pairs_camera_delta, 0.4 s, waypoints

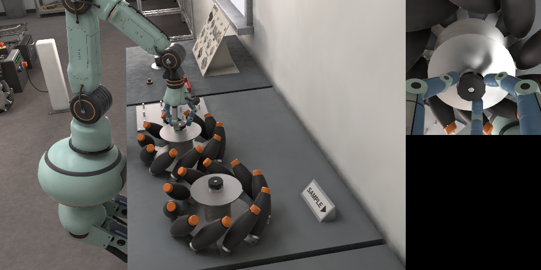R -82 -38 1565, 6 86 50, -94 21 -25, 42, tips 0 -32 146, 22 13 145, -21 20 146. Base. Camera 895, -7 -86 -51

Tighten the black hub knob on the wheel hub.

position x=+2 y=-1 z=+2 rotation rx=-0.3 ry=-9.4 rz=-5.6 grip=+6 thumb thumb_x=+0 thumb_y=-1 thumb_z=+0 index index_x=+5 index_y=+3 index_z=+1 middle middle_x=-5 middle_y=-2 middle_z=+0 | base forward=+0 left=+0 turn_left=+0.0
